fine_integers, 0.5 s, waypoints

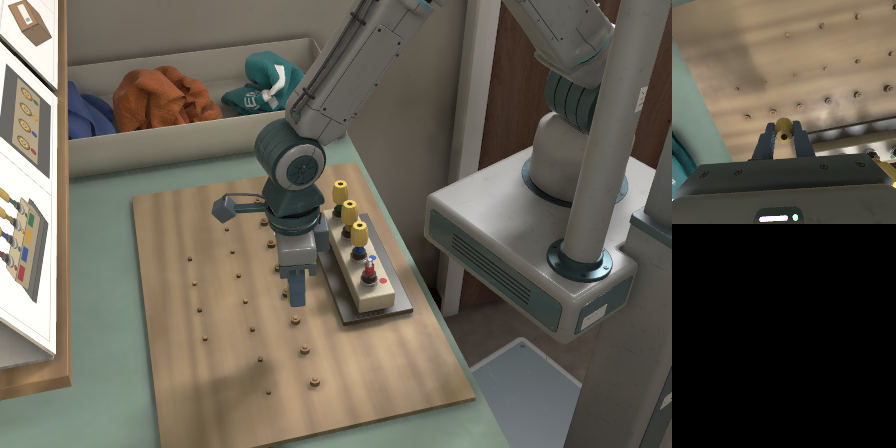R 125 492 109, 0 0 -100, 88 -48 0, 24. Base. Camera -543 916 867, 63 -46 -63, -59 -81 0
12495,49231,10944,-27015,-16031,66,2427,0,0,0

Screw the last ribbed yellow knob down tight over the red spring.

12336,41089,13152,-23670,-20731,150,1821,2,6,-3
